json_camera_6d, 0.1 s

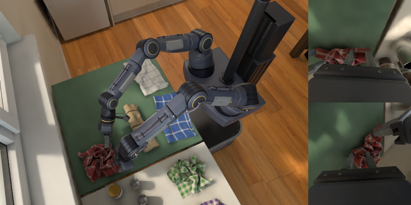R -227 196 1073, -10 91 40, 8 41 -91, 36. L -164 299 1035, -31 58 75, 41 80 -45, 36. Base. Camera 1867, -3 -48 -88
{"right": {"position": [-0.227, 0.196, 1.073], "rotation": [0.992, 0.059, 0.111, 0.078, 0.407, -0.910], "gripper": 0.036}, "left": {"position": [-0.164, 0.299, 1.035], "rotation": [0.857, -0.169, 0.488, 0.410, 0.796, -0.445], "gripper": 0.036}, "base": [0.000, 0.000, 0.000]}

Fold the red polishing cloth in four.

{"right": {"position": [-0.226, 0.197, 1.074], "rotation": [0.989, 0.044, 0.140, 0.110, 0.406, -0.907], "gripper": 0.041}, "left": {"position": [-0.164, 0.299, 1.033], "rotation": [0.863, -0.168, 0.477, 0.402, 0.799, -0.447], "gripper": 0.036}, "base": [0.000, 0.000, 0.000]}
